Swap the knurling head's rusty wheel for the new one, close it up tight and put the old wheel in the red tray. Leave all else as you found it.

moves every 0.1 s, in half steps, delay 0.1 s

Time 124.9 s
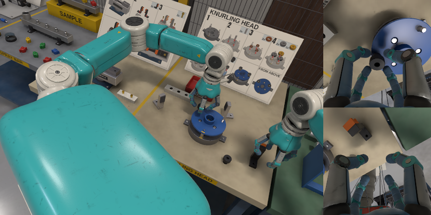C546 R595638341500600500472500404046t500470623i530500623m500530623r470500623e608592270 L554649395500600500599500489036t500524623i524500624m500475623r475500623e488601427

L499496497498382499500
L498498499500382500500
L498498499500380500500
L498496499500380500500
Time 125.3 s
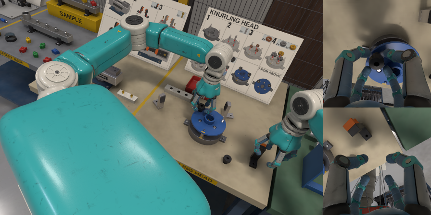C546 R595638341500600500472500404046t500470623i530500623m500530623r470500623e608592270 L554649395501600500571500571036t500524623i524500624m500475623r475500623e488600427

L498496499498382499500
L498496499498382499500
L498496499499382502500
L501496498499382502500
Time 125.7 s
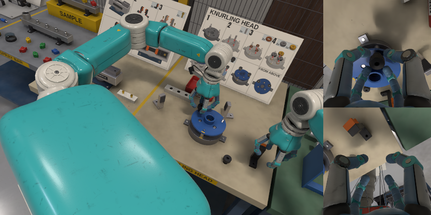C546 R595638341500600500472500404046t500470623i530500623m500530623r470500623e608592270 L554649395500600500478500598036t500524623i524500624m500475623r475500623e488598427

L499498497500382500500
L498498499500400500500
L498496499498446499500
hold
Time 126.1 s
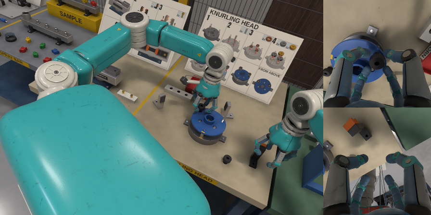C546 R595638341500600500472500404046t500470623i530500623m500530623r470500623e608592270 L554649395500600500429500570036t500524623i524500624m500475623r475500623e488597427

hold
Lt500498500i497500500m500503500r503500500
L498498499500502500500t500495500i494500500m500505500r506500500
L498498499500504500500m500505500
L498498499502512501500t500495500i494500500m500506500r506500500
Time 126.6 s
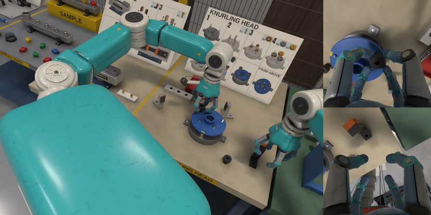C546 R595638341500600500472500404046t500470623i530500623m500530623r470500623e608592270 L554649395500600499429501571030t500522623i521500624m500478623r478500624e488597427

L498496499503548499500t500495500i494500500m500506500r506500500
L499496497501590498500t500497500i499500499m500506500r506500500
L498498499500612500500t500499499i496500498m500502499r503500499
L500498500502616501500t500492496i487500494m500511495r512500494
